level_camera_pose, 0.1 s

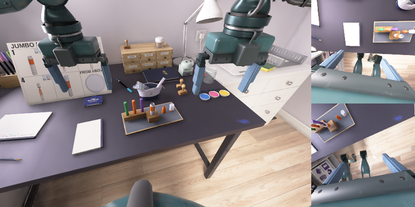R 159 183 272, 0 100 0, 100 0 9, 110. L -190 202 309, 0 100 0, 100 0 9, 110. Base. Camera 1194, 0 65 76, 100 0 0
R540546318500600500600500509110 L452550327500600500600500509110 B500500500

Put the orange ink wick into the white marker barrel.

hold
